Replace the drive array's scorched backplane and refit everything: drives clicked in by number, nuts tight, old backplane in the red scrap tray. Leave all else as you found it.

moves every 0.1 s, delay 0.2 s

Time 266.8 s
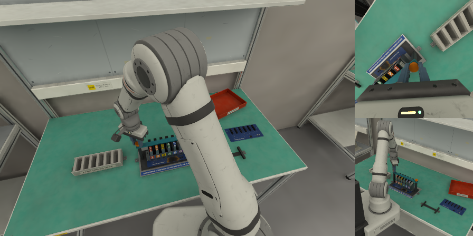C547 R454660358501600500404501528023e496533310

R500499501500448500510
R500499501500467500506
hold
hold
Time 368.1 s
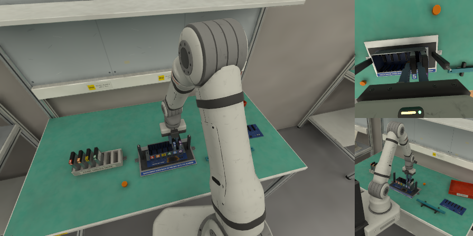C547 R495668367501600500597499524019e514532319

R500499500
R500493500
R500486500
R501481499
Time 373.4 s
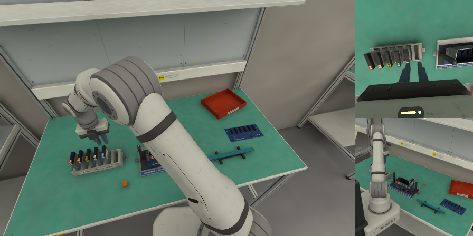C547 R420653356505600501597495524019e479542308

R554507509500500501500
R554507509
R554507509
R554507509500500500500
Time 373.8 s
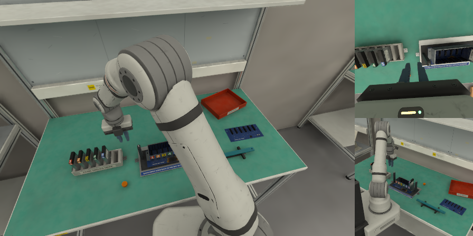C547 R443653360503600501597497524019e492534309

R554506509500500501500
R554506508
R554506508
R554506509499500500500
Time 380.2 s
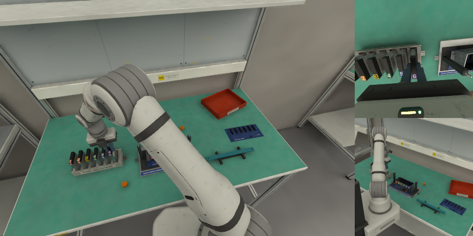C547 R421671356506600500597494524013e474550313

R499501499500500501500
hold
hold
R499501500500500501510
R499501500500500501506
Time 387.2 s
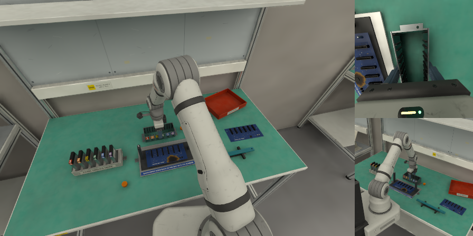C547 R474688397501600499475501597067e500559341

hold
R500493499
R500482500
R500468499
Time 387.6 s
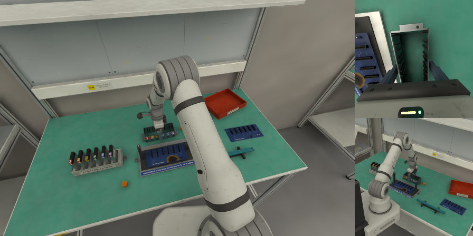C547 R474688397501600499476501597081e500559341

R501456498500502500500
R503460491500512500464
R507478479500529500500
R510497470500541499500
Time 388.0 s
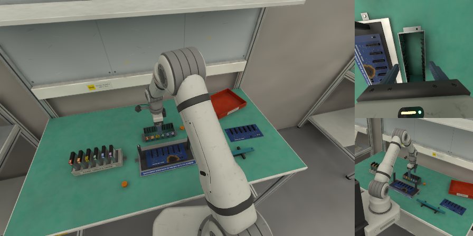C547 R474673396501600500479500598081e502551336

R511509467500546499500
R511514466500548500500
R511516466500548500500
R511515466500547500500
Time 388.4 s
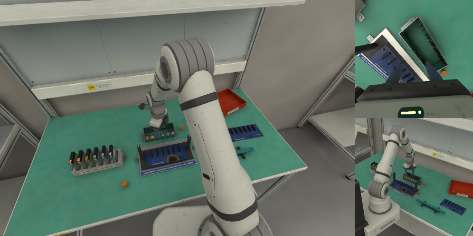C547 R478673383501600500539500592057e504543329

R510515467500546500500
R509513472500540500500
R507510479500530499500
R504505487500518499500
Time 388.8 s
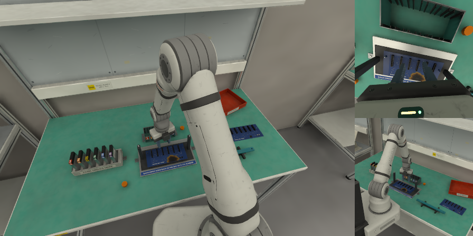C547 R483679369501600500589500546045e504540326

R502502495500507500500
hold
hold
hold
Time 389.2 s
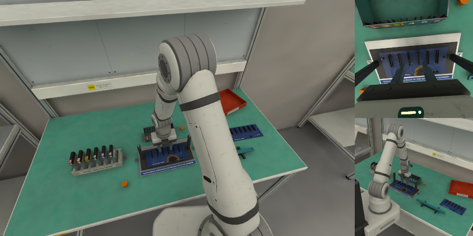C547 R484681364501600500597499524045e504540325

R500509499
R500518499499500501500
R500519499
R500514500
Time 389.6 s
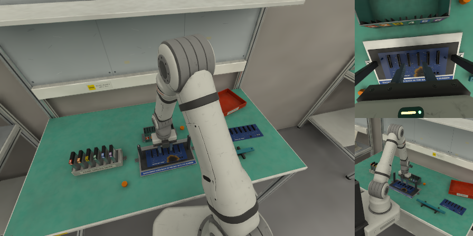C547 R484684364501600500597499525045e503541327

R500506500
hold
R500500500
R500500500500500500484
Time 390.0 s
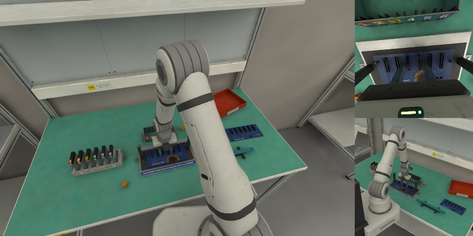C547 R484689364500600499597500525045e502545330

hold
hold
hold
hold
hold
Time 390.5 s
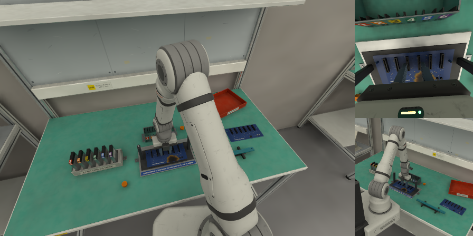C547 R484689364500600499597500525035e502545330

R500496500
R500490500500500500490
R500481499
R500473499
R500463499
R500453500
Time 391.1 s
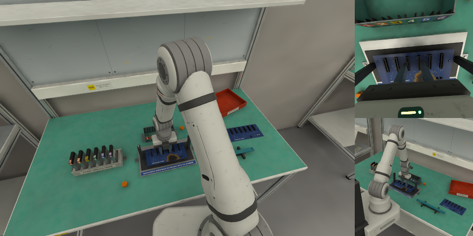C547 R484685364500600499597500525035e503542328

R502447501
R506447504
R514454511500499500500
R525465520500497500500
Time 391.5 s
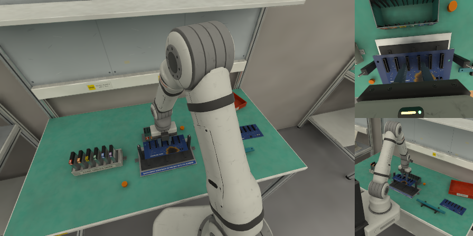C547 R485666364500600499597500525035e510531316

R534479528500497500500
R539492532500497500500
R541499534500496500500
R542501534500496499500
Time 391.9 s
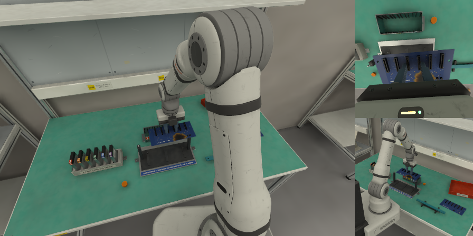C547 R495650372500600499596500528035e518526310

R542501534500496499500
R541501534501496500500
R541501534501496500500
R542501533500497499500
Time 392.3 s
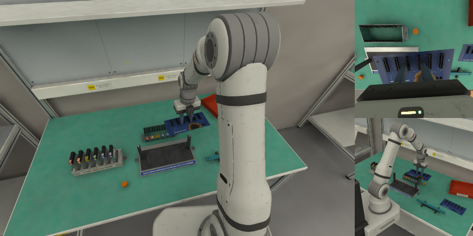C547 R513650387500600498594500533035e525529318

R542500534500497499500
R541500534500496500500
R541500533501496500500
R541501533501496500500
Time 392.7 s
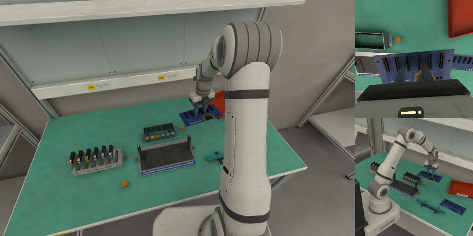C547 R531651401500600499592500538035e533535327

R541501534500496500500
R542501534500496500500
R542500534501497499500
R541500533501497499500
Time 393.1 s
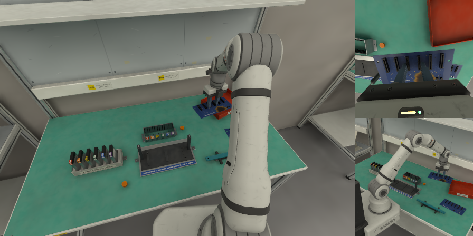C547 R549651416500600498590501544035e542544337

R540502533500496500500
R541505533500496500500
R537515530501497500500
R530528524501497500500
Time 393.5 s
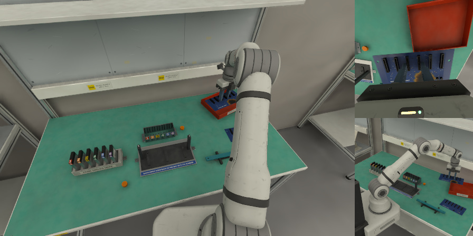C547 R567652431500600498587501549035e551557347

R520541516
R509549508
R502546503501500499500
R500536500
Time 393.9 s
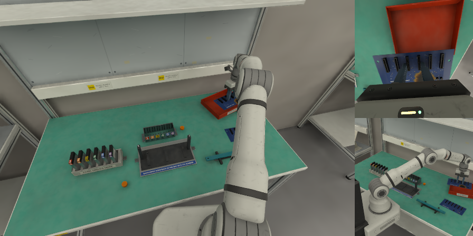C547 R581663441499600498585501552035e559577355

R500522499
R500509499
hold
hold
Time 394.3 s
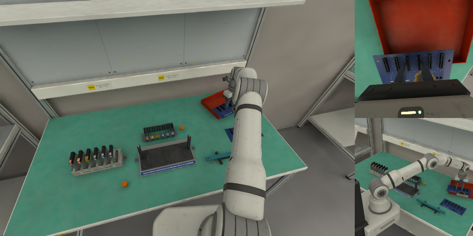C547 R581679441500600499585500553035e559585358

hold
B506500500
B516500500
B524500500
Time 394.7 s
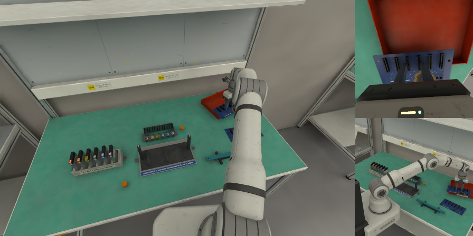C547 R581680442500600499585500553035e559586358

B530500500
R500499500 B532500500
B530500500
B524500500
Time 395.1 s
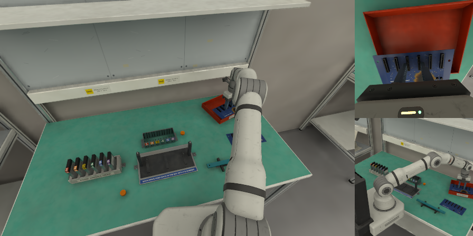C547 R581680442500600499585500553035e560586357

B515500500
hold
hold
hold
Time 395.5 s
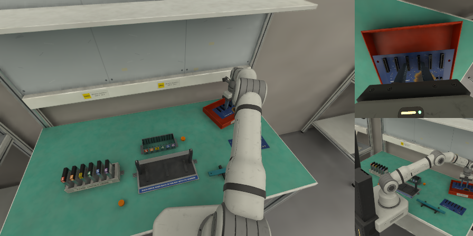C547 R581680441500600499585500553035e559586358

hold
hold
hold
R500504500
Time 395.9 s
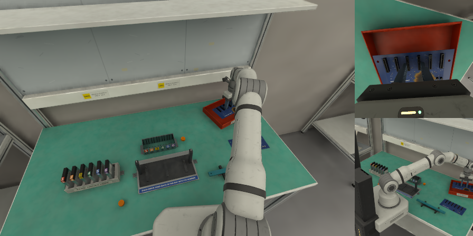C547 R581680441500600499585500553035e559586358

R499511500
R499521500
R500528500
R500525500
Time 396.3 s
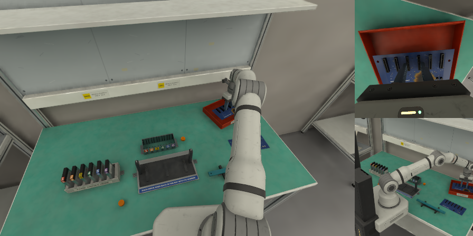C547 R581683442500600499585500553035e559587359

R500515500
R500505499
hold
R500500500
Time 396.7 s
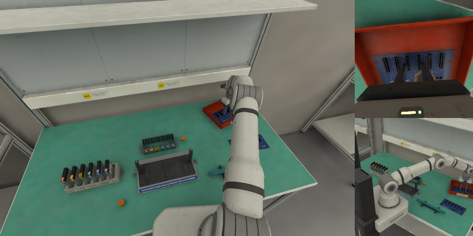C547 R581692442500600499585500553035e560593360

hold
R500500500500500500510
hold
hold
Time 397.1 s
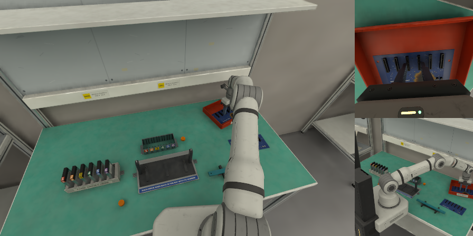C547 R581692442501600499585500553035e560594360

hold
R500498500
R500489500
R500476499
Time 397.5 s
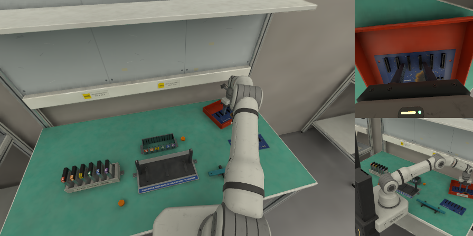C547 R581692442501600499585500553045e560594360

R500460498
R501452494499501500500
R506457482499503500500
R510471466498506500500
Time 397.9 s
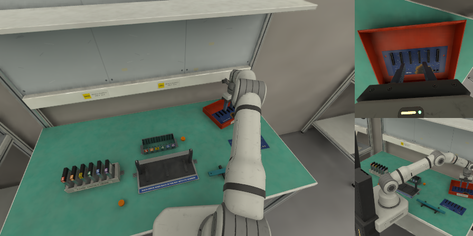C547 R581680441501600499585500552045e559587359

R514490456497508500500
R515507452497508499500
R515516450497508499500
R515517449497508499500
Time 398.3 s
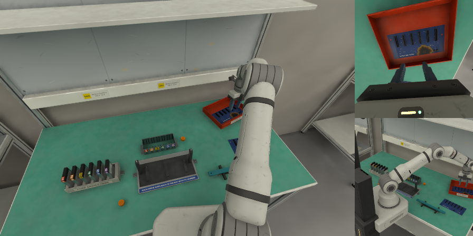C547 R586671426501600496590501544045e561569351

R515516449497508499500
R515517450497509499500
R515517451497509498500
R515516452497508498500
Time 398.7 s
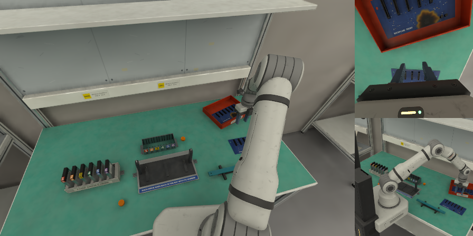C547 R592678404502600492594501533045e565559344

R512513461497506499500
R509509472498505499500
R504505485
hold
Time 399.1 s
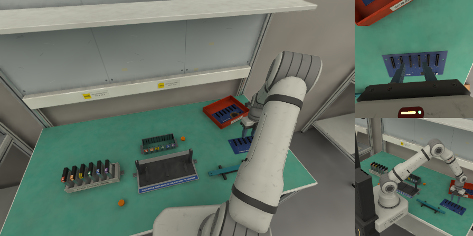C547 R598684386502599488598500522045e570555338

R500500500
hold
hold
hold
R501509500
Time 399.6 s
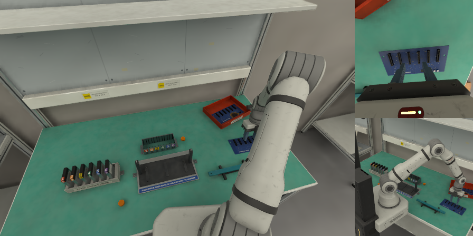C547 R599685383503599488598500521045e571554337

R502518501
R502519501
R500514500
hold
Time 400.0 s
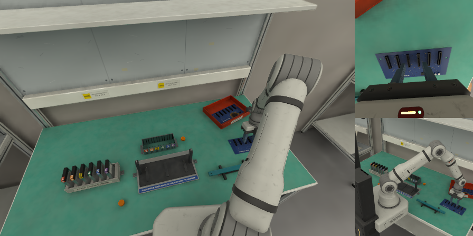C547 R599690383503599488598500521045e572557339

R500502500
hold
R500500500500500500484
hold
hold
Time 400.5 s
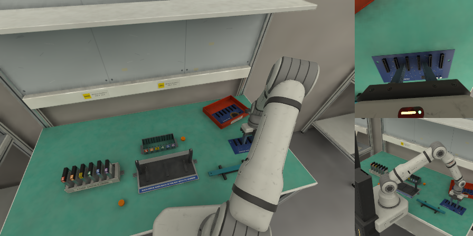C547 R599693383503599488598500521045e573559340

hold
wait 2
R500500499500500500490
hold
R500500500
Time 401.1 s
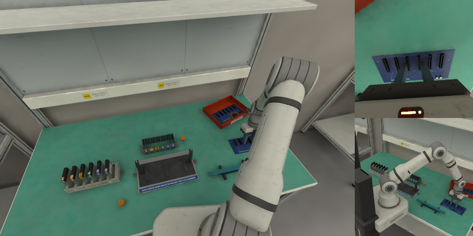C547 R599693383503599488598500521035e573559340

hold
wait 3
R500492500
R500484500
R500480500
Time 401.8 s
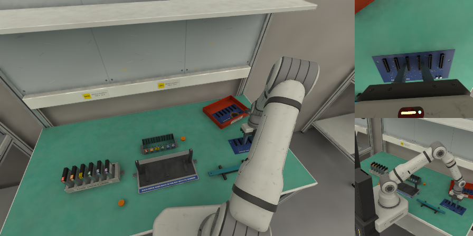C547 R599693383503599488598500521035e573559340

R500481500
R500488500
hold
hold
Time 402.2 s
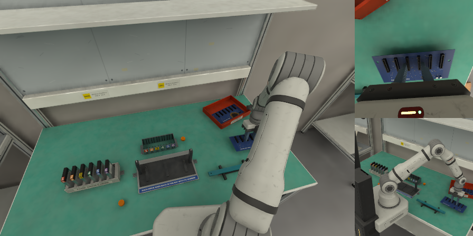C547 R599685383503599488598500521035e571555338

hold
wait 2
B492500500
B479500500
B468500500
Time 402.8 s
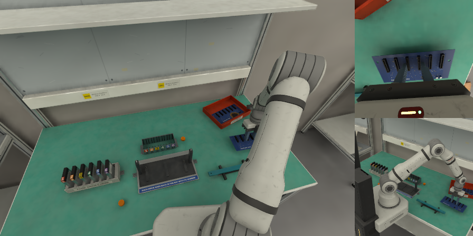C547 R599685383503599488598500521035e571554337

B463500500
B464500500
B473500500
B486500500
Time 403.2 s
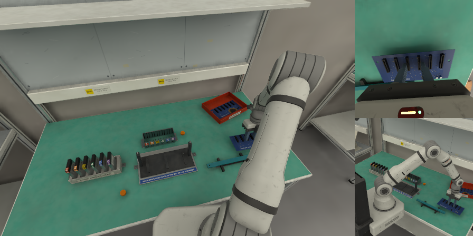C547 R599685383503599488598500521035e571554337

hold
hold
hold
hold
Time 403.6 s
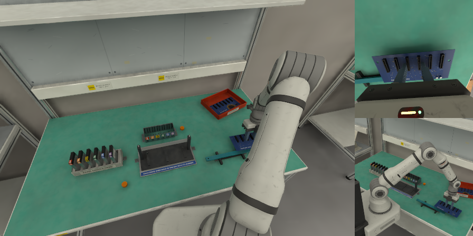C547 R599685383503599488598500521035e571554337

hold
hold
hold
R500486500
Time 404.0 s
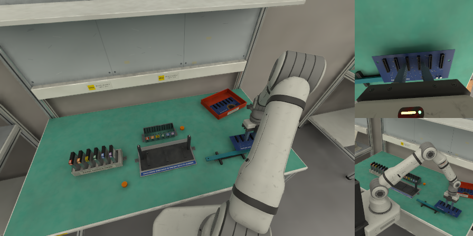C547 R599685383503599488598500521035e571554337

R498472500
R491459498
R482454495
R467461493
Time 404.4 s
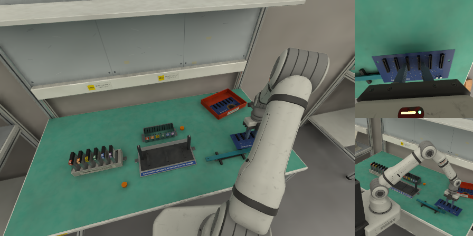C547 R599679383503599488598500521035e569550335

R455472492
R448483491
R445489491500499500500
R445491490
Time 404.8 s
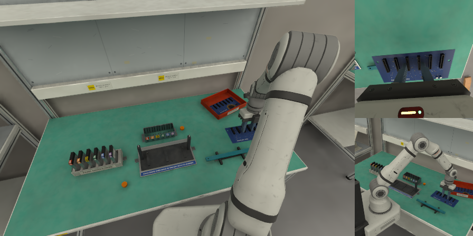C547 R586663381503599488598499521035e559538326

R445491490
R445491490
R445491491499499501500
R444491491
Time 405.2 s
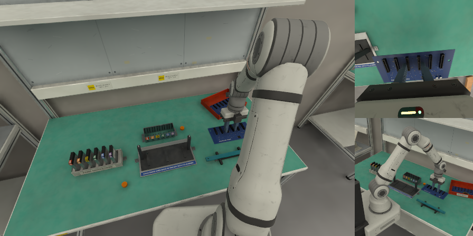C547 R562658377504599488598499522035e547532321

R444492491
R445491490
R445491490
R444491491500499501500
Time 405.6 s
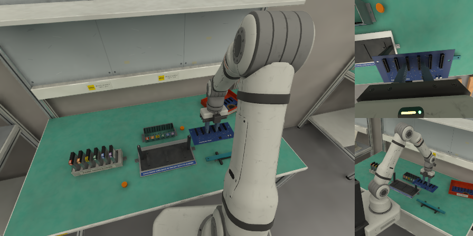C547 R538655373504599488597499523035e535528316

R444491491
R444491491
R445492491
R445499491
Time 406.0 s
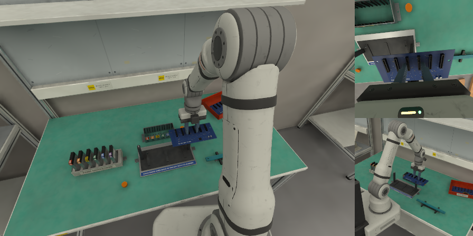C547 R514651369504599488597499523035e525526312

R448509492500499500500
R462528495
R478545498
R491554500
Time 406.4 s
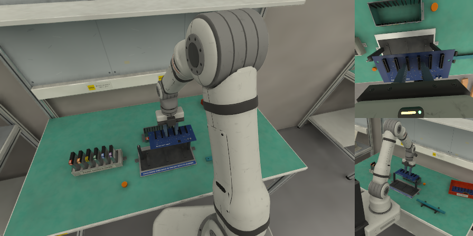C547 R490651365504599488597499524035e515527311

R497554500
R500545500
R501533500
R500517500
